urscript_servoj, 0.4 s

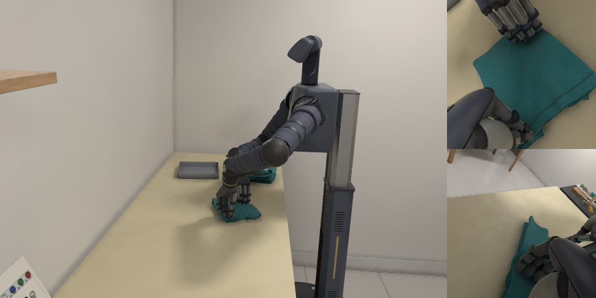R joints 27 32 -65 109 -109 60 128, 305 8 19, -4 13 -99, -29 95 13, 45, tips 15 17 124, 22 76 126, 4 77 125, -12 77 122, -27 79 109. L joints 61 63 -98 119 64 -49 -12, 358 221 35, -9 29 -95, -29 91 30, 0, tips 13 -52 122, 23 -46 124, 4 -54 127, -13 -47 122, -28 -49 109. Torso joints 759. Base. Camera 310 1872 726, 5 -97 -24, -100 -6 3
servoj([0.4708, 0.5577, -1.1268, 1.9006, -1.8944, 1.0539, 2.2314]) # right
rq_move(136) # right
set_thumb([0.015, 0.017, 0.124]) # right
set_index([0.022, 0.076, 0.126]) # right
set_middle([0.004, 0.077, 0.125]) # right
set_ring([-0.012, 0.077, 0.122]) # right
set_little([-0.027, 0.079, 0.109]) # right
servoj([1.0703, 1.1006, -1.7144, 2.0832, 1.1234, -0.8540, -0.2018]) # left
rq_move(255) # left
set_thumb([0.013, -0.052, 0.122]) # left
set_index([0.023, -0.046, 0.124]) # left
set_middle([0.004, -0.054, 0.127]) # left
set_ring([-0.013, -0.047, 0.122]) # left
set_little([-0.028, -0.049, 0.109]) # left
set_torso([0.759])
set_base([0.000, 0.000, 0.0000])

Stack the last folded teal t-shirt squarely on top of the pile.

servoj([0.4656, 0.5570, -1.1280, 1.8869, -1.8890, 1.0472, 2.2156]) # right
rq_move(134) # right
set_thumb([0.015, 0.017, 0.125]) # right
set_index([0.021, 0.076, 0.125]) # right
set_middle([0.004, 0.077, 0.126]) # right
set_ring([-0.012, 0.078, 0.122]) # right
set_little([-0.028, 0.079, 0.109]) # right
servoj([1.1009, 1.1462, -1.6900, 2.1237, 1.1828, -0.8679, -0.2372]) # left
set_thumb([0.018, -0.075, 0.110]) # left
set_index([0.019, -0.033, 0.118]) # left
set_middle([0.005, -0.041, 0.120]) # left
